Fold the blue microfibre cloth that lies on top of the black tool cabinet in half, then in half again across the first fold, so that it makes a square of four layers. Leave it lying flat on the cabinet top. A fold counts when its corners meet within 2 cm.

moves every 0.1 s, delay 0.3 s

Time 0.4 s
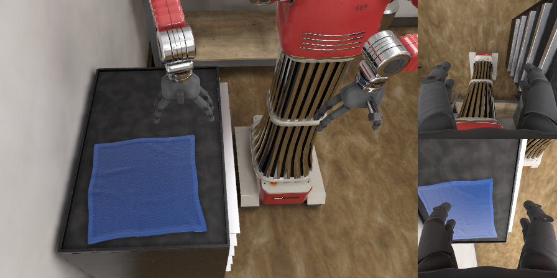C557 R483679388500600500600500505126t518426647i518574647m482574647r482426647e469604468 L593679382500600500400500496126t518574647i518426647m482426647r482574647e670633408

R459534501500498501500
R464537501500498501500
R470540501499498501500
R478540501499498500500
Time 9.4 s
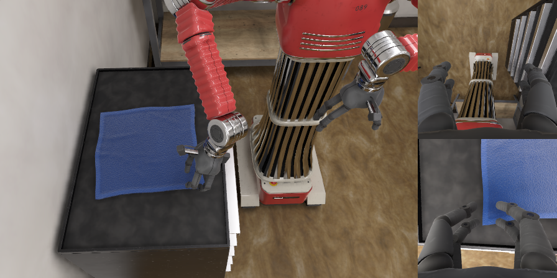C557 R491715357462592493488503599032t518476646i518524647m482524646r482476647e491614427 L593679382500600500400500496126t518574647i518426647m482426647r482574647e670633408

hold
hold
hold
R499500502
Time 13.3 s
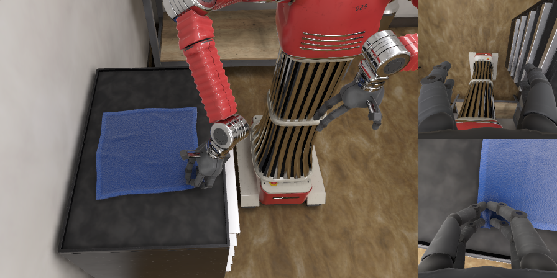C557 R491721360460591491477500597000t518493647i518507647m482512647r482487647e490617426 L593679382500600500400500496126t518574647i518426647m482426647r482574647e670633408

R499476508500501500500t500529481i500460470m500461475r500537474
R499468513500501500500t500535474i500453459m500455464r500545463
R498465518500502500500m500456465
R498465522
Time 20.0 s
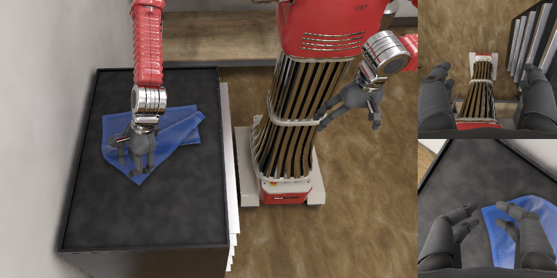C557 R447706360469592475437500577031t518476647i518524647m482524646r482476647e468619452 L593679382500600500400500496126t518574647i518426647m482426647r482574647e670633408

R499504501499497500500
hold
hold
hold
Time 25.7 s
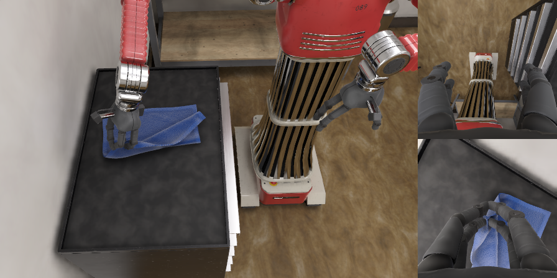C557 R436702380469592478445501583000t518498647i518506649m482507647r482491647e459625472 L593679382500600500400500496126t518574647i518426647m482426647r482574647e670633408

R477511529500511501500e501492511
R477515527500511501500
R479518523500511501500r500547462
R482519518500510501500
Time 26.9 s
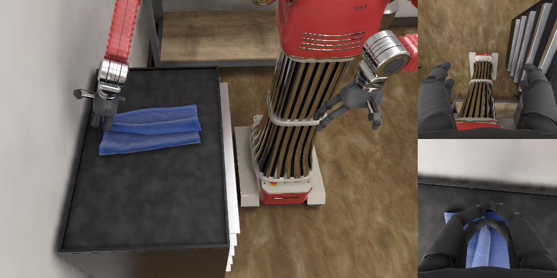C557 R414716406460592494486500599000t518498647i518506649m482507647r482491647e457627482 L593679382500600500400500496126t518574647i518426647m482426647r482574647e670633408

hold
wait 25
R499499506
R499499511
R499498509
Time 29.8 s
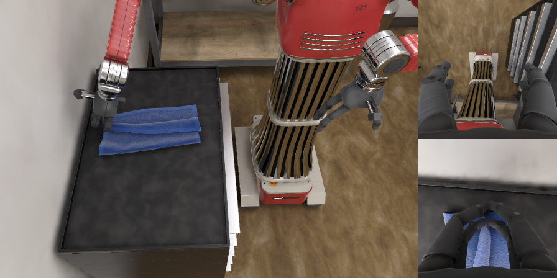C557 R413716406460591495486500599000t518498647i518506649m482507647r482491647e457627481 L593679382500600500400500496126t518574647i518426647m482426647r482574647e670633408

hold
hold
hold
hold
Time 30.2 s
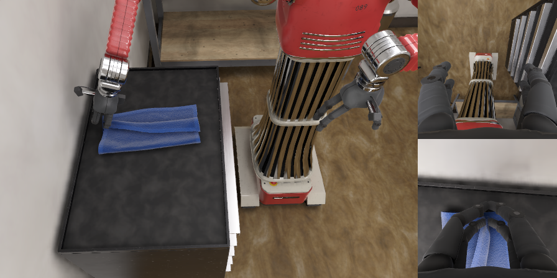C557 R413716409460591495486500599000t518498647i518506649m482507647r482491647e458624483 L593679382500600500400500496126t518574647i518426647m482426647r482574647e670633408

R501499502t500534474i500450457m500455463r500546463
R500499503t500520485i500464473m500468477r500533477
R500500503t500491497i500499493m500500495r500502495
R500500504t500471500i500526498m500525500r500477500
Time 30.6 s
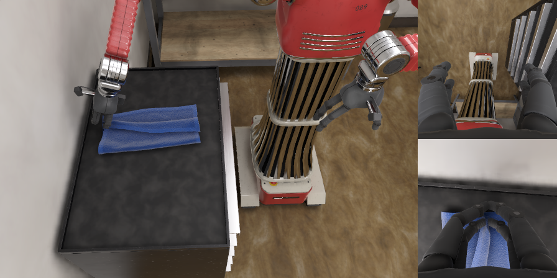C557 R413716409460591495486500599000t518498647i518506649m482507647r482491647e458624483 L593679382500600500400500496126t518574647i518426647m482426647r482574647e670633408

R500500505i500531500m500530500r500472500
R499501505t500477501m500528501r500472501
R499501506t500490500m500512500r500488500
R500501507r500497500
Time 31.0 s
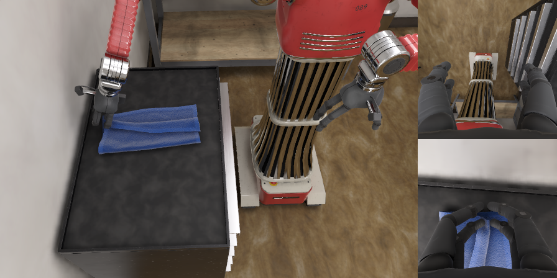C557 R413717411460591495486500599020t518480646i518516646m482518646r482482646e458624483 L593679382500600500400500496126t518574647i518426647m482426647r482574647e670633408

R500500507m500499500r500501500
R500500508
R499500510r500501500
R499500511
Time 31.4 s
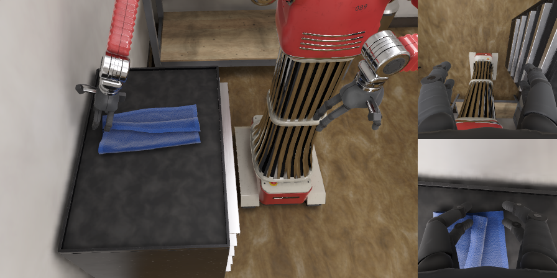C557 R413718413460591495486500599054t518465647i518535647m482537646r482463646e458622484 L593679382500600500400500496126t518574647i518426647m482426647r482574647e670633408

R500499512
R500499513
R499498514
R499498515
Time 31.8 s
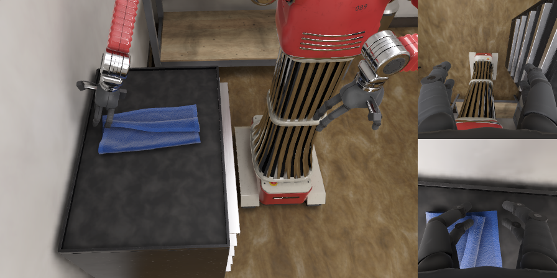C557 R413718417460591495486500599055t518465647i518535647m482536646r482464646e459619485 L593679382500600500400500496126t518574647i518426647m482426647r482574647e670633408

R499497516
R499495517
R499493517
R499490516
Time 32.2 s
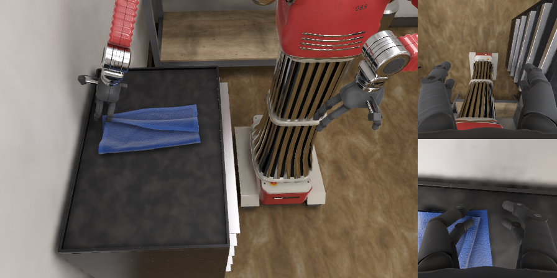C557 R412718423460591495486500599055t518465647i518535647m482536646r482464646e460615487 L593679382500600500400500496126t518574647i518426647m482426647r482574647e670633408

R499486516
R499483514
R499482511
R500482508500500500500
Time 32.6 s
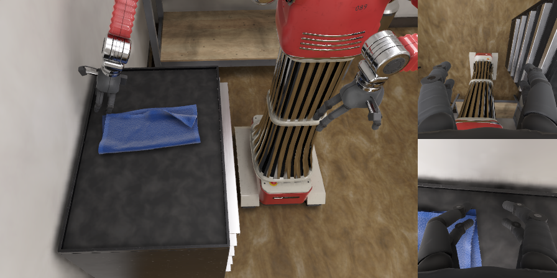C557 R412715430460591495486500599055t518465647i518535647m482536646r482464646e462610490 L593679382500600500400500496126t518574647i518426647m482426647r482574647e670633408

R500485506
R500488504
R500493502
hold
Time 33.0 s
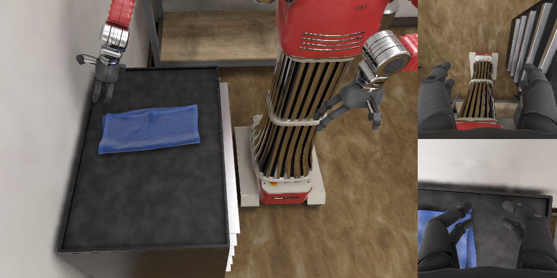C557 R411708434460591494486500599055t518465647i518535647m482536646r482464646e466604494 L593679382500600500400500496126t518574647i518426647m482426647r482574647e670633408

hold
R501498495t500502500i500498500m500499500r500502500
R502498490t500505500i500495500m500495500r500505500
R502498488498503499500t500505500m500492500
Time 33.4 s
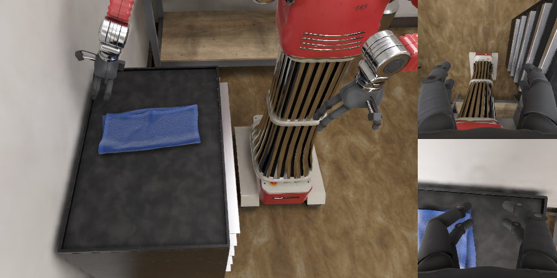C557 R412706435460591495486500599055t518465647i518535647m482536646r482464646e467602496 L593679382500600500400500496126t518574647i518426647m482426647r482574647e670633408

R502499488497508497500t500505500i500495500m500496500r500505500
R502499489495513496500t500505500i500495500m500496500r500505500
R501498489494516495500t500504500i500495500m500496500r500505500
R501498489494517494500
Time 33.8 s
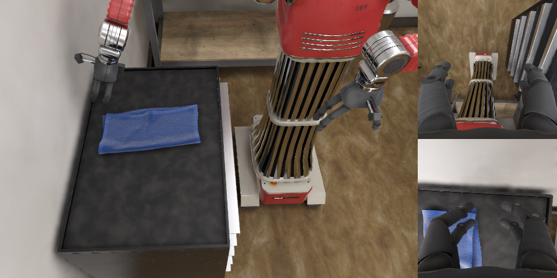C557 R412705430461592494490502599046t518469647i518531647m482531646r482468646e466603494 L593679382500600500400500496126t518574647i518426647m482426647r482574647e670633408

R502499488494518494500t500507498i500490498m500491498r500509498
R502499488495518494500t500501500i500499500m500500501r500501500
R502499488495518494500t500499500m500500501
R501499488495518494500
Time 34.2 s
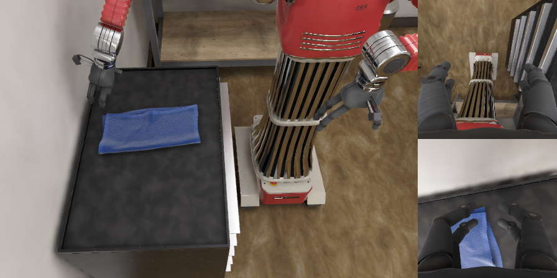C557 R413705425467594495514510599036t518474647i518526647m482527646r482473646e464607492 L593679382500600500400500496126t518574647i518426647m482426647r482574647e670633408

R501500489496518495500
R501500489496518495500
R502500489496518495500
R502500489496518495500
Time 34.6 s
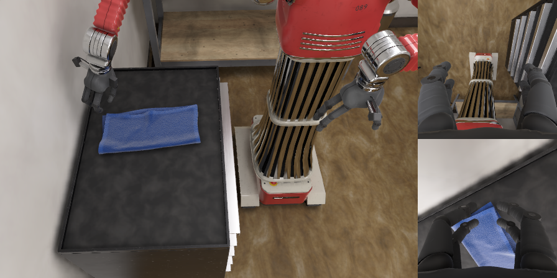C557 R414706420474597497541514590035t518474646i518525646m482526647r482474646e462612489 L593679382500600500400500496126t518574647i518426647m482426647r482574647e670633408

R502501489497518494500
R501502489497519494500
R501503489498519495500
R502503489498518495500
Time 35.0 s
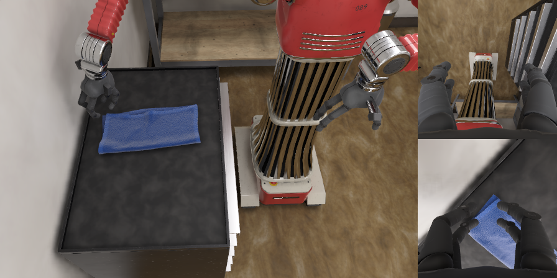C557 R415706415481598498565514575035t518474646i518525646m482526647r482474646e460616485 L593679382500600500400500496126t518574647i518426647m482426647r482574647e670633408

R502504489498518495500
R501506491498519495500
R500507493499519495500
R500507494499519495500
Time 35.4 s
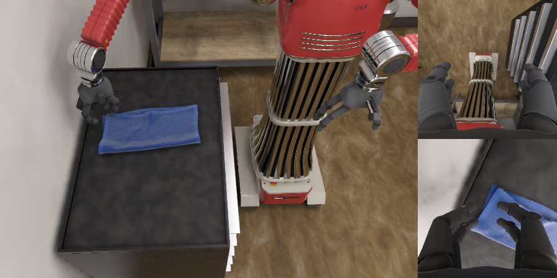C557 R416708410489599499584510553035t518474646i518525646m482526647r482474646e458622480 L593679382500600500400500496126t518574647i518426647m482426647r482574647e670633408

R500507496500518495500
R500505498500515496500
R500503500500511497500
hold
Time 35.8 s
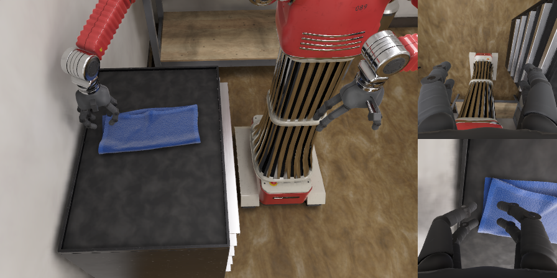C557 R416711406496600500596504527035t518474646i518525646m482526647r482474646e457629476 L593679382500600500400500496126t518574647i518426647m482426647r482574647e670633408

hold
hold
R505501501
R511505501
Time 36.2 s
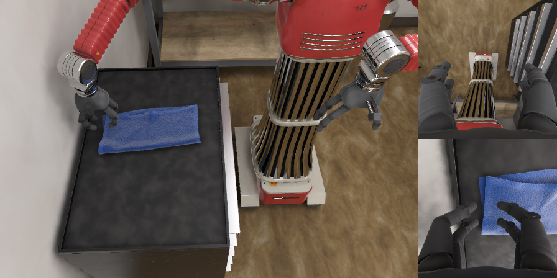C557 R416713406500600500599500514035t518474646i518525646m482526647r482474646e457631474 L593679382500600500400500496126t518574647i518426647m482426647r482574647e670633408

R514511502
R514515502
R509516501500501500500
R504514501
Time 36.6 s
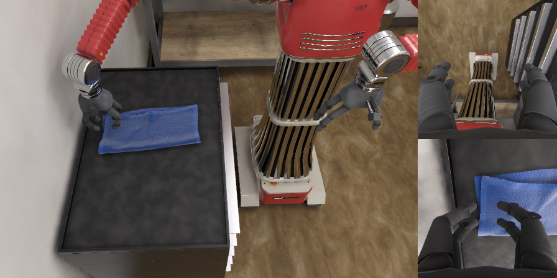C557 R419715406500600500599500514035t518474646i518525646m482526647r482474646e457631475 L593679382500600500400500496126t518574647i518426647m482426647r482574647e670633408

R501510501
R500505501
R500502501
Ri500501500
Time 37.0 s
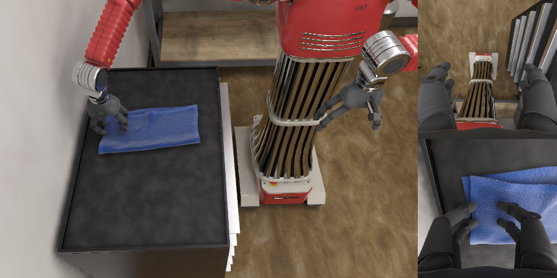C557 R423722407500600500599500513035t518474646i518525646m482526647r482474646e457633475 L593679382500600500400500496126t518574647i518426647m482426647r482574647e670633408

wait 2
Rt500503500i500497500m500496500r500503500
R500502501t500504500i500496500m500495500r500504500
Rt500504500m500495500r500504500
Rt500504500i500496500m500495500r500504500
Rt500504500i500496500m500495500r500504500
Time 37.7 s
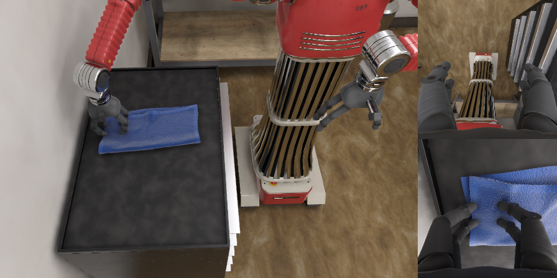C557 R423722406500600500599500513035t518474646i518525646m482525647r482474646e457634475 L593679382500600500400500496126t518574647i518426647m482426647r482574647e670633408

Rt500504500i500496500m500495500r500504500
Rt500504500i500496500m500495500r500504500
Rt500504500i500496500m500495500r500504500
Rt500504500m500495500
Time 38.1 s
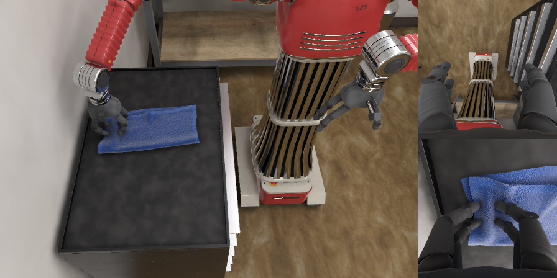C557 R423722406500600500599500513025t518480646i518521646m482520647r482479646e457634475 L593679382500600500400500496126t518574647i518426647m482426647r482574647e670633408

Rt500504501i500496501m500495500r500504501
Rt500504501m500495500
Rt500505500i500496500m500495500r500504500
Rt500506500i500494500m500494500r500506500
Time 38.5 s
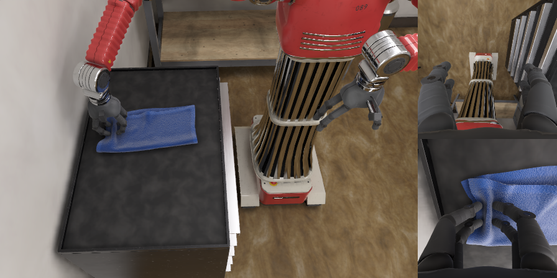C557 R423722406500600500599500513016t518484646i518517646m482516647r482483646e457634475 L593679382500600500400500496126t518574647i518426647m482426647r482574647e670633408

Rt500507500m500494500
Rt500507499i500494499m500493499r500506499
Rt500503499i500493499m500497499r500507499
Rt500504498i500497499m500496498r500503499
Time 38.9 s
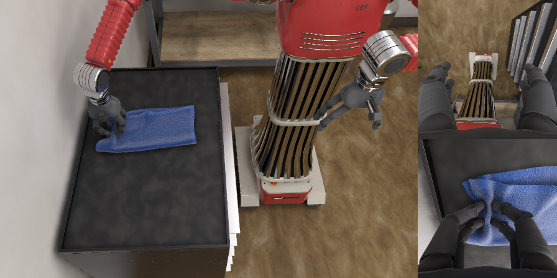C557 R423722406500600500599500513009t518488647i518514647m482512647r482486647e457634475 L593679382500600500400500496126t518574647i518426647m482426647r482574647e670633408

Rt500517492i500478490m500477489r500521490
Rt500529483i500462476m500461475r500537476
Rt500536475i500453463m500452462r500546464
hold
Ri500454464
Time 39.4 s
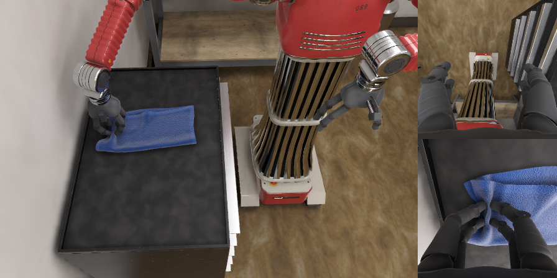C557 R423722406500600500599500513004t518492647i518512647m482510647r482489647e457634475 L593679382500600500400500496126t518574647i518426647m482426647r482574647e670633408

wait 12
R501500501
R502496501
R504488502
R507478502
R511470502
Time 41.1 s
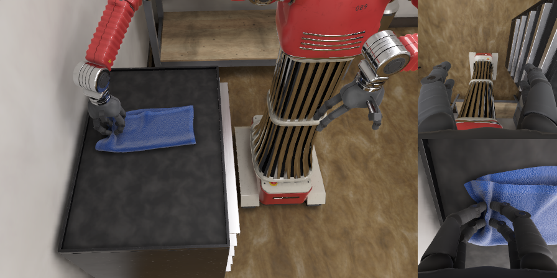C557 R423722406500600500599500513003t518493647i518511647m482508647r482490646e457633475 L593679382500600500400500496126t518574647i518426647m482426647r482574647e670633408

R517465503
R522465504
R526468505
R529472506
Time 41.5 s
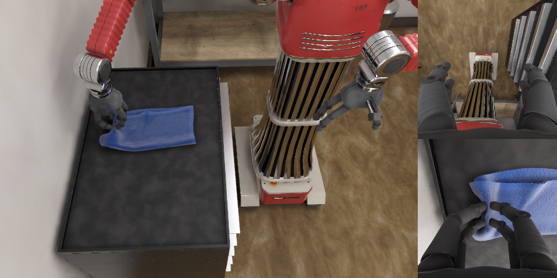C557 R427713407500600500599500513002t518493647i518511647m482508647r482490646e458627477 L593679382500600500400500496126t518574647i518426647m482426647r482574647e670633408

R532476505
R532481505
R531486505
R524490504
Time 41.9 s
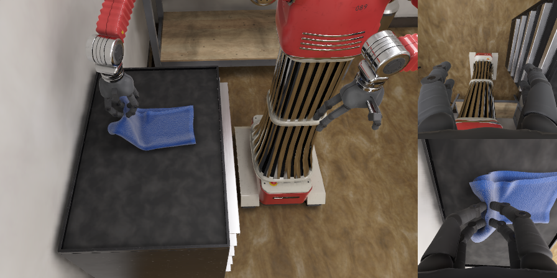C557 R438700409499600500599501513002t518493647i518511647m482508647r482490646e461613482 L593679382500600500400500496126t518574647i518426647m482426647r482574647e670633408

R516493503
R509496502
hold
hold
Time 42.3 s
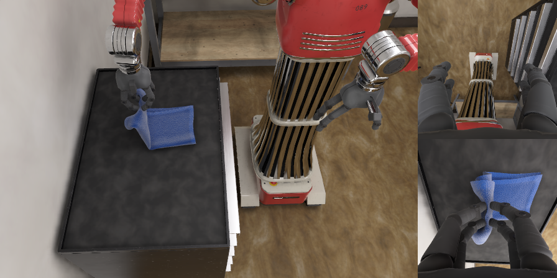C557 R450695410499600500599501513002t518493647i518511647m482508647r482490646e465605485 L593679382500600500400500496126t518574647i518426647m482426647r482574647e670633408

hold
hold
hold
hold
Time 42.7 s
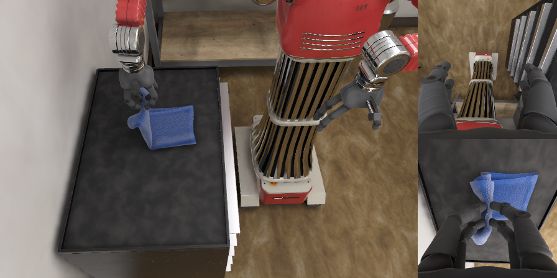C557 R452694411500600500599500513002t518493647i518511647m482508647r482490646e466604486 L593679382500600500400500496126t518574647i518426647m482426647r482574647e670633408

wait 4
R505500501
R511503502500499500500
R519509503500498500500
R525516504500498500500
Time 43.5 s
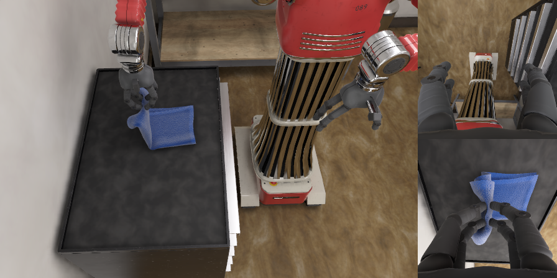C557 R452694411500600500599500513002t518493647i518511647m482508647r482490646e466604485 L593679382500600500400500496126t518574647i518426647m482426647r482574647e670633408

R525523504500498500500
R522526503499498499500
R519527503499498499500
R515526503500498500500
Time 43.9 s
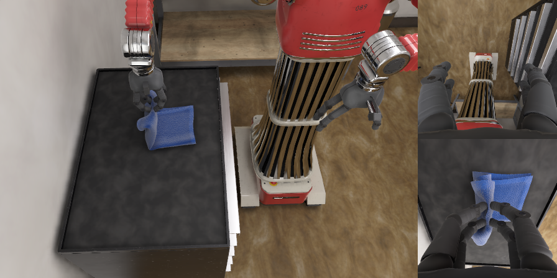C557 R459699412500600500599500515002t518493647i518511647m482508647r482490646e466603485 L593679382500600500400500496126t518574647i518426647m482426647r482574647e670633408

R511522502500498500500
R508517501500498500500
R505510501
R502506502500499500500
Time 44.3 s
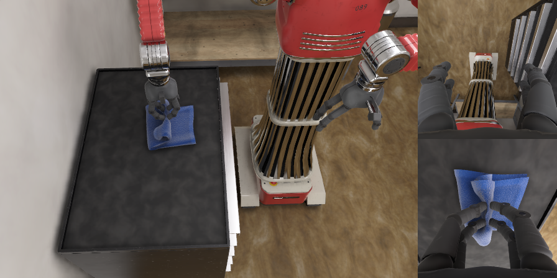C557 R467710413500600500598500518002t518493647i518511647m482508647r482490646e465606481 L593679382500600500400500496126t518574647i518426647m482426647r482574647e670633408

R501502501
hold
hold
hold
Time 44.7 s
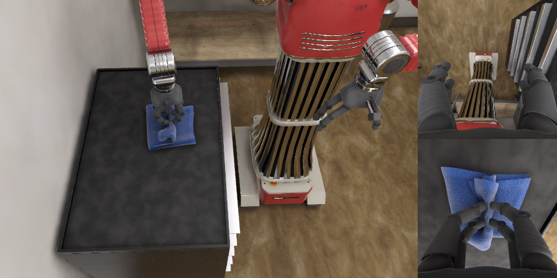C557 R470716413500600500598500520002t518493647i518511647m482508647r482490646e464609479 L593679382500600500400500496126t518574647i518426647m482426647r482574647e670633408

Rt500530480i500459470m500459469r500540471
R500499501t500508493i500482489m500483489r500517490
Rt500480500i500514499m500517499r500485500
Rt500470500i500527500m500529500r500472501
Rt500469500i500532501m500532500r500469501
Rt500484500i500520501m500520500r500479500
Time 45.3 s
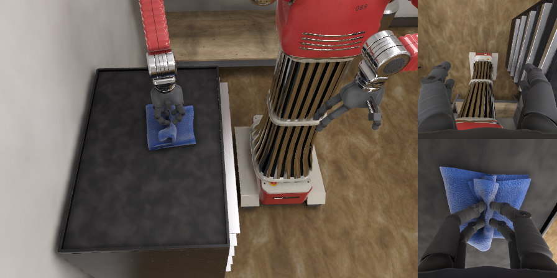C557 R470716413500600500598500520004t518491646i518511646m482509646r482489645e464609479 L593679382500600500400500496126t518574647i518426647m482426647r482574647e670633408

Rt500496500i500506500m500507500r500493500
Rr500501500
Rt500502500m500499500
R501498501m500499500
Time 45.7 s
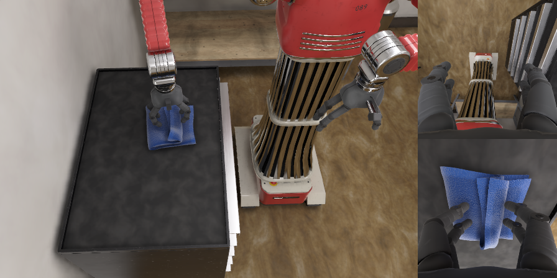C557 R470716413500600500598500520063t518460646i518540646m482539646r482460646e464609479 L593679382500600500400500496126t518574647i518426647m482426647r482574647e670633408

R502498501
R502498501
R502498501
R503498501
R505498501
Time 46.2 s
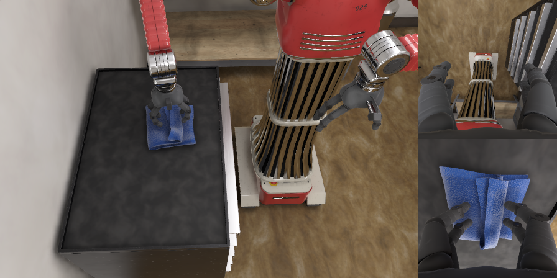C557 R470716413500600500598500520060t518462646i518539646m482539646r482462646e464609479 L593679382500600500400500496126t518574647i518426647m482426647r482574647e670633408

R506498502
R506498502
R507499501
R508499502
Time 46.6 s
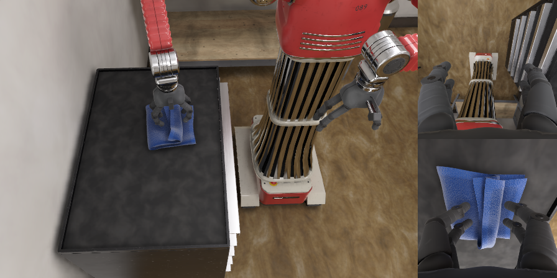C557 R472716413500600500598500520060t518462646i518539646m482539646r482462646e464608479 L593679382500600500400500496126t518574647i518426647m482426647r482574647e670633408

R510499502
R511498502
R512498502
R513497503
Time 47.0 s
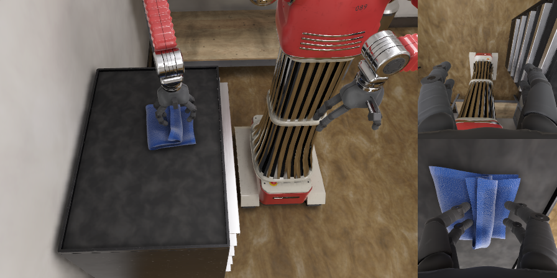C557 R475716414500600500598500520060t518462646i518539646m482539646r482462646e465607478 L593679382500600500400500496126t518574647i518426647m482426647r482574647e670633408

R514496503
R515494503
R515491503
R515486503
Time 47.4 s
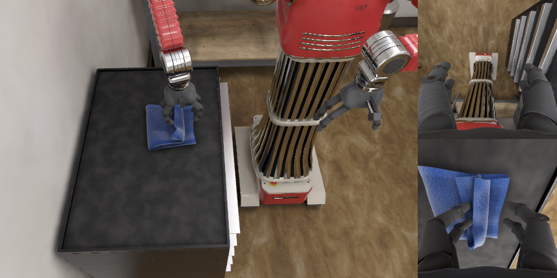C557 R480715415500600500598500520060t518462646i518539646m482539646r482462646e466606478 L593679382500600500400500496126t518574647i518426647m482426647r482574647e670633408

R515480502
R513474502
R511468502
R508464502
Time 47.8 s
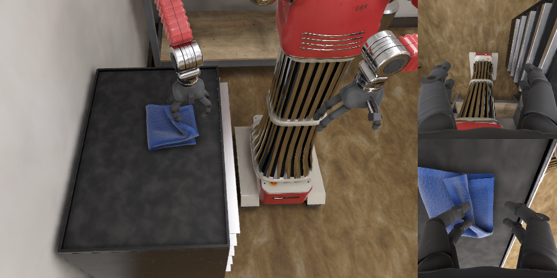C557 R487711415500600500598500520060t518462646i518539646m482538646r482462646e467603478 L593679382500600500400500496126t518574647i518426647m482426647r482574647e670633408

R506461502
R504460502
R502462501
R501468500
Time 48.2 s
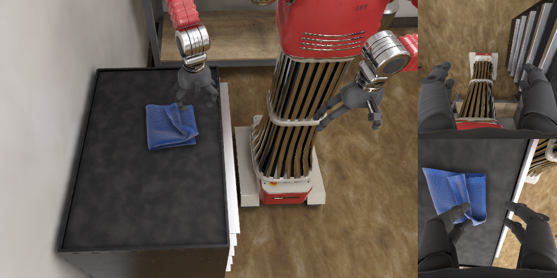C557 R491697416500600500598500520060t518462646i518539646m482538646r482462646e471597482 L593679382500600500400500496126t518574647i518426647m482426647r482574647e670633408

R500476500
R500484501
R500492501
hold
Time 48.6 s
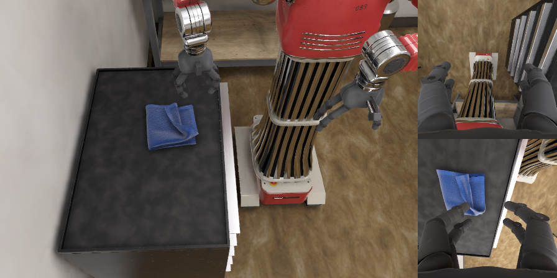C557 R492683416500600500598500520060t518462646i518539646m482538646r482462646e474592489 L593679382500600500400500496126t518574647i518426647m482426647r482574647e670633408

hold
hold
hold
R495501502t500496500i500503500m500503500r500496500
R488505503t500493500i500507500m500507500r500493500
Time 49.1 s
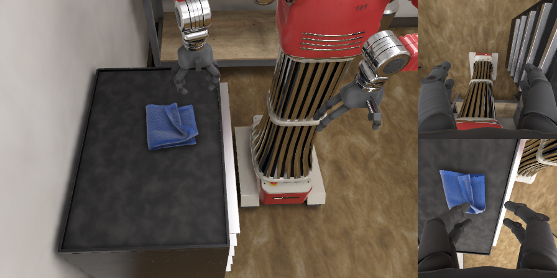C557 R492680416500600500598500520060t518462646i518539646m482538646r482462646e475591490 L593679382500600500400500496126t518574647i518426647m482426647r482574647e670633408

R478511505t500491500i500509500m500509500r500490500
R471517507r500493500
R471523507500501500500
R475528506
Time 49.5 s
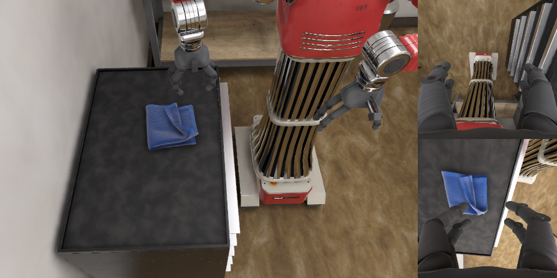C557 R489682417500600500598500520069t518457646i518543646m482543646r482458646e474592491 L593679382500600500400500496126t518574647i518426647m482426647r482574647e670633408

R480532505
R486535504
R491537503499501500500
R496538503
